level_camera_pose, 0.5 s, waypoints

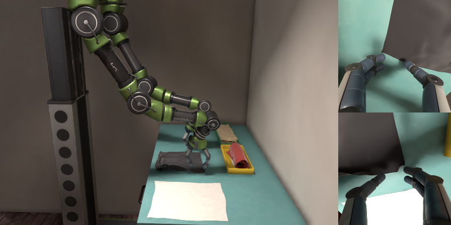R 139 642 1268, 7 100 -2, 98 -8 -19, 40, tips 0 -29 146, 12 28 147, -12 28 147. L 136 648 1517, 5 100 1, -98 5 -18, 40, tips 0 29 146, 12 -28 147, -12 -28 146. Base. Camera 1491, 0 28 96, 100 1 0
R535661567507600498598492481040t500500500i500500500m500500500 L534662629505600501402505482040t500500500i500500500m500500500 B500500500

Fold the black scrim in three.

R532662571502600500600498494040i500501500 L535663627502600500400502505040
